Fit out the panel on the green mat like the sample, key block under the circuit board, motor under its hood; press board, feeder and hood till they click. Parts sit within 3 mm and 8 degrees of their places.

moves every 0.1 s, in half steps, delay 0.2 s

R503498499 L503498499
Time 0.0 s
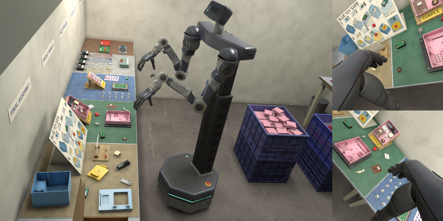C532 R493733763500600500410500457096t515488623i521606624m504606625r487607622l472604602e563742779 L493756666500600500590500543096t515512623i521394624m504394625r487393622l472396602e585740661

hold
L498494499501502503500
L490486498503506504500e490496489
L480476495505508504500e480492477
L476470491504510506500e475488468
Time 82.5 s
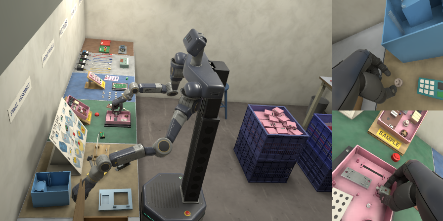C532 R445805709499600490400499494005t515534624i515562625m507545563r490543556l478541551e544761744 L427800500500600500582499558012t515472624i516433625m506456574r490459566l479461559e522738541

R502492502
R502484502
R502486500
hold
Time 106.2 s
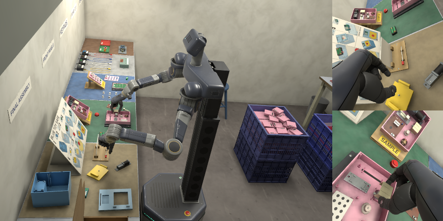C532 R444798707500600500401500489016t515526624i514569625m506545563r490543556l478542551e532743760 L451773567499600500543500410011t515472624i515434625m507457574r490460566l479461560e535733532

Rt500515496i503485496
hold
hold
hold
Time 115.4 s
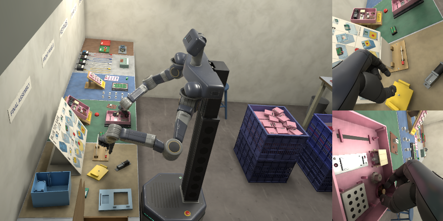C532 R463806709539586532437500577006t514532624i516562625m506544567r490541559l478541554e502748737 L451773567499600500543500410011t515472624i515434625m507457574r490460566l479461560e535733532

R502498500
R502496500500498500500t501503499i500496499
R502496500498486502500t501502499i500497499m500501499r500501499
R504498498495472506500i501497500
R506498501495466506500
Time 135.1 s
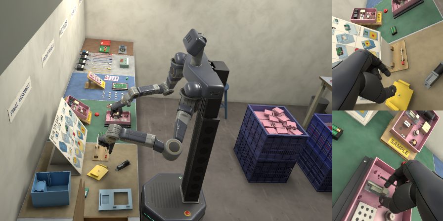C532 R445804695499600500400499496011t515529624i515564626m507545566r490540559l478540553e535760744 L451773567499600500543500410011t515472624i515434625m507457574r490460566l479461560e535733532

R498474518500502500500m499500502r500500502
R492462541500504500500m500500502r500500502l501499503
R483468575500506500500m500500502r500500502l500500502e501470536
R477480602500508500500m500500502r500500502
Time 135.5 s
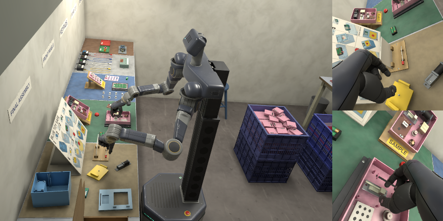C532 R445802696499600500400499496010t515529624i515565626m506544572r490540563l479539557e535759745 L451773567499600500543500410011t515472624i515434625m507457574r490460566l479461560e535733532

R474490618500508500500
R471496620498510500500
R468500618498512500500e497470530
R464502607500514500500e486472525
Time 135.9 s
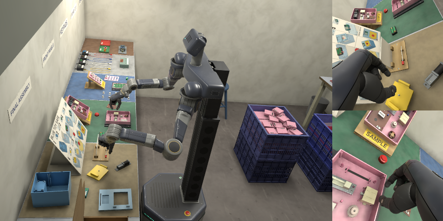C532 R440797717499600500400499501010t515529624i515565626m506543574r490540566l479539559e536753752 L451773567499600500543500410011t515472624i515434625m507457574r490460566l479461560e535733532

R464506585502516500500e477482512
R471510556500514500500e476490502
R484514527500508500500
R495512510
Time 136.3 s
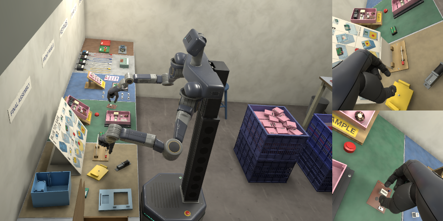C532 R432798740500600500401500512010t515529624i515565626m506543574r490540566l479539559e534748757 L451773567499600500543500410011t515472624i515434625m507457574r490460566l479461560e535733532

R500506502
hold
hold
hold
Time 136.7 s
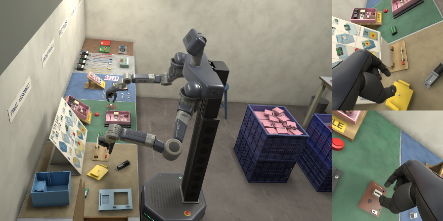C532 R430800744500600500401500515010t515529624i515565626m506543574r490540566l479539559e532747757 L451773567499600500543500410011t515472624i515434625m507457574r490460566l479461560e535733532

R502500498500502500500
R502504500t500499500i500501500
R502516500
R500528500
R500534500
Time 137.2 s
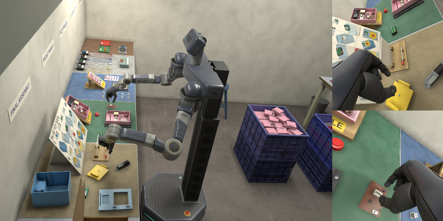C532 R430801744500600500401500516010t515529624i515565626m506543574r490540566l479539559e532748757 L451773567499600500543500410011t515472624i515434625m507457574r490460566l479461560e535733532

R502530502
R502522500
R502512500
R502504500
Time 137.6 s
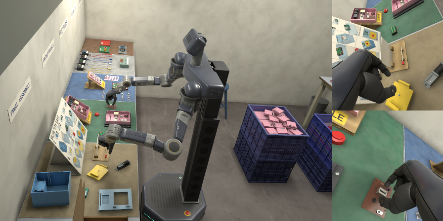C532 R429807744500600500401500516012t515528624i515566626m506543574r490540566l479539559e532750754 L451773567499600500543500410011t515472624i515434625m507457574r490460566l479461560e535733532

hold
hold
Rt500505500i500495500
hold
Ri500494500
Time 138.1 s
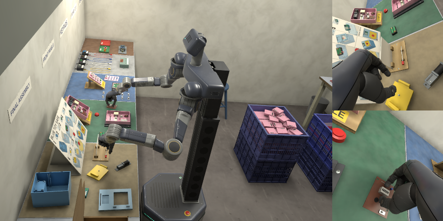C532 R429809744500600500401500516011t515528624i515566626m506543574r490540566l479539559e532751754 L451773567499600500543500410011t515472624i515434625m507457574r490460566l479461560e535733532

Rt500504500
Rt501500500
Rt501504499i501492498m500500499
Rt501506498i502490497m500500497r500501498l500501498
Rt501508498i502490497r500500497
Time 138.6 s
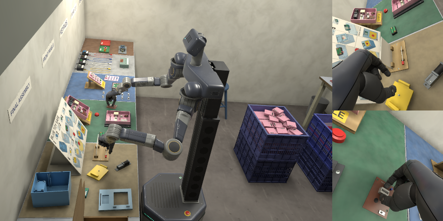C532 R429809744500600500401500516006t515532625i515563626m506543574r490540566l479539559e532751754 L451773567499600500543500410011t515472624i515434625m507457574r490460566l479461560e535733532

R502490498t500509497m500500497l501500497
R507468493t500510497i501491497m500500497r500500497l501501498
R516448477500498502500t501511497i501490497m500500497r500500497l501501498e509488513
R531440448500492502500t502511497i502488496m500500497l500500498
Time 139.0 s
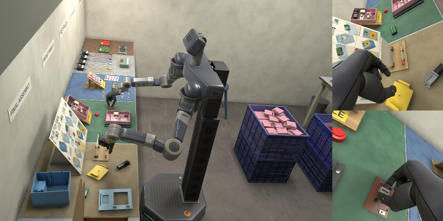C532 R429809743500600500401500516002t515534624i516558625m506544571r490540563l479539557e532751754 L451773567499600500543500410011t515472624i515434625m507457574r490460566l479461560e535733532

R545446422500488500500t502513496i502487495m500500497r500500497l500500498
R555460404500486498500
R557476397500486498500t502514496i502487495m500500497r500501497l500501498e517516487
R559486395500486500500e516518483
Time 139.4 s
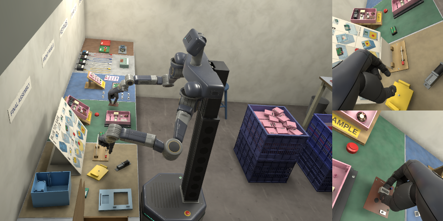C532 R435797733499600500401499511001t515534624i516557625m506544568r490540560l479540554e537750755 L451773567499600500543500410011t515472624i515434625m507457574r490460566l479461560e535733532

R562494393500484500500e512522479
R562502393500484500500m500501498r500501499l500501498e508526475
R555510402500486498500e504524474
R545518422498490498500e504520476
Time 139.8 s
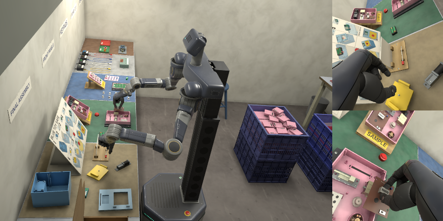C532 R448793710499600500400499500001t515535624i516557625m506544565r490541557l478541552e541755751 L451773567499600500543500410011t515472624i515434625m507457574r490460566l479461560e535733532

R533524445498492500500m500500499r499501499
R517522471
R507516491
hold
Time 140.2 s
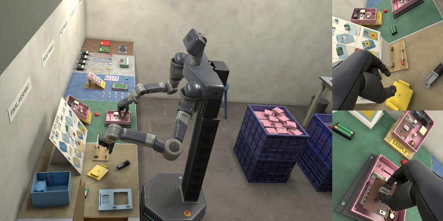C532 R458797692500600500400500492001t515535624i516557625m506545564r490542557l478542551e543759746 L451773567499600500543500410011t515472624i515434625m507457574r490460566l479461560e535733532

R502502502
hold
hold
R502502502500502500500
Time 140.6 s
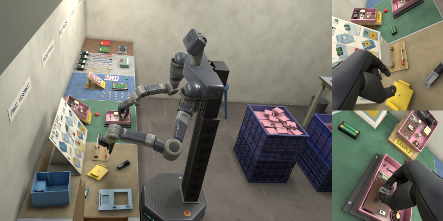C532 R458799691500600500400499491001t515535624i516557625m506545563r490542556l478542551e543760746 L451773567499600500543500410011t515472624i515434625m507457574r490460566l479461560e535733532

R502504504500506500500
R502506502
R502508502
R502510502
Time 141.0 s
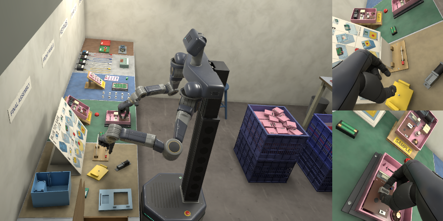C532 R458800691500600500400500494001t515535624i516557625m506545563r490542556l478542551e544760745 L451773567499600500543500410011t515472624i515434625m507457574r490460566l479461560e535733532

R502508502
R502506500
R502506500
hold
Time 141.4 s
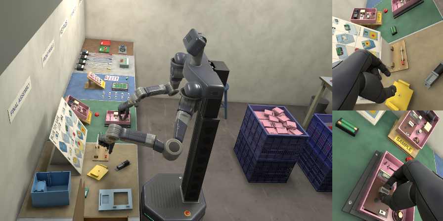C532 R458802691500600500400500494001t515535624i516557625m506545563r490542556l478542551e544760745 L451773567499600500543500410011t515472624i515434625m507457574r490460566l479461560e535733532

hold
Rt502511497i502490497
Rt500504499i500497499
Rt500499500i500501500
Rt500498500i499502500
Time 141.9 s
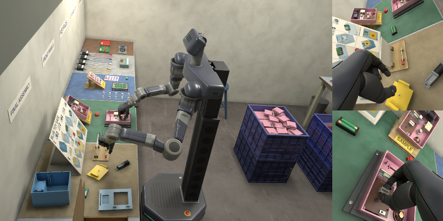C532 R458803691500600500400500494001t515535624i516557625m506545563r490542556l478542551e544761745 L451773567499600500543500410011t515472624i515434625m507457574r490460566l479461560e535733532

Rt500496500i500503500
Rt500496500i499504500
Rt500493500i499508500m500498503r500500503l500499504
Ri499509500m500497505r500499504l500499503
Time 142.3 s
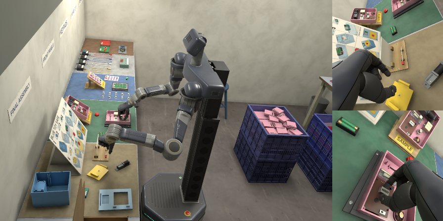C532 R458803691500600500400500494006t515532624i516560625m506545563r490542556l478542551e544761745 L451773567499600500543500410011t515472624i515434625m507457574r490460566l479461560e535733532

Rt500495500i499508500m500499507r500498507l501498506
Rt500498500i500505500m500500504l500499503
R502498500i500501500m500500503r500501503l500500503
R502482498500496500500t500501500i500498500m500501505r500500503l501499503
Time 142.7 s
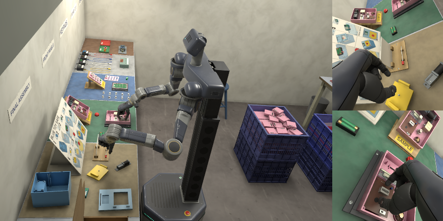C532 R458803691500600500400500494015t515526624i515569625m506543569r490541562l478540556e544761745 L451773567499600500543500410011t515472624i515434625m507457574r490460566l479461560e535733532

R503464492500492500500t501508499i501493499m500501504
R504452480500480500500t501517496i502484496m500501500r500499499l501500499
R505450470500468500500t500503499i500496499m500500501r500500501l500500501
R507460470500468500500t499494501i499504501r500500501
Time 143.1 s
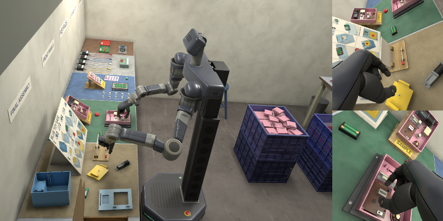C532 R459798690500600500401500489010t515529624i516566625m507543573r490541565l479539559e543760745 L451773567499600500543500410011t515472624i515434625m507457574r490460566l479461560e535733532

R506476476500476500500
R503490486500488500500
R502496496500496500500
hold
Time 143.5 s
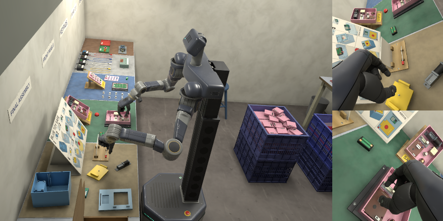C532 R459791684500600500405500469012t515528624i515566625m507543574r490541566l478539560e536756749 L451773567499600500543500410011t515472624i515434625m507457574r490460566l479461560e535733532

hold
R505498464500496500500t501496500i500505500
R511496425500492500500t501487500i500513500
R513494401500488500500t500479500i500520500
R513494395500488500500t500475500i500525500e436518446
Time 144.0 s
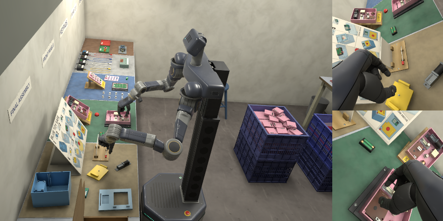C532 R460790681500600500406500467014t515526624i515568625m507543574r490541566l478539560e534757748 L451773567499600500543500410011t515472624i515434625m507457574r490460566l479461560e535733532

R516494389500488500500t500479500i500521500e433514442
R518494387498486502500i500512500e430506434
R518496385498486502500e430500430
R516496383500486502500e428494423
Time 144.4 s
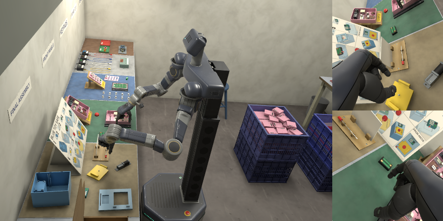C532 R462789658500600501409501459054t515500625i515595626m507543574r490541566l478539560e520761736 L451773567499600500543500410011t515472624i515434625m507457574r490460566l479461560e535733532

R516498383500486500500e431486420
R516498383498486500500e437480416
R518500383498486502500e445476415
R518502383498486502500e452474411
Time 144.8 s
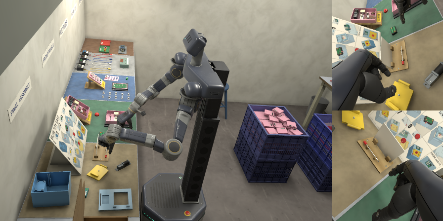C532 R465789632500600501414501450062t515494624i515599626m507543574r490541566l478539560e504759719 L451773567499600500543500410011t515472624i515434625m507457574r490460566l479461560e535733532

R518502383498486500500e460470408
R516506385498486500500e470468405
R516512387498486502500e482468406
R516518391498486502500e494470409
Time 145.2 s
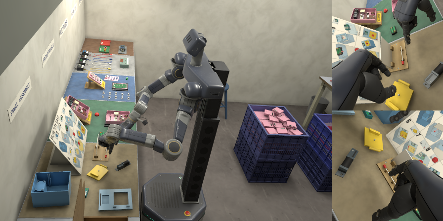C532 R468789606500600501419501441062t515494624i515599626m507543574r490541566l478539560e494753699 L451773567499600500543500410011t515472624i515434625m507457574r490460566l479461560e535733532

R514524409498488502500e503476424
R510528435498492500500
R505526464498494500500
R501518486
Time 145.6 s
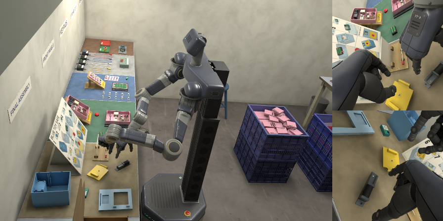C532 R471793583500600501425500434062t515494624i515599626m507543574r490541566l478539560e492747680 L451773567499600500543500410011t515472624i515434625m507457574r490460566l479461560e535733532

R500510498
hold
hold
hold
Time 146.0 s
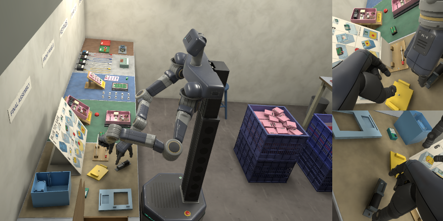C532 R472798578500600500427500432062t515494624i515599626m507543574r490541566l478539560e493746675 L451773567499600500543500410011t515472624i515434625m507457574r490460566l479461560e535733532

R498512504
R495528506500502502500
R498534504
R502532502
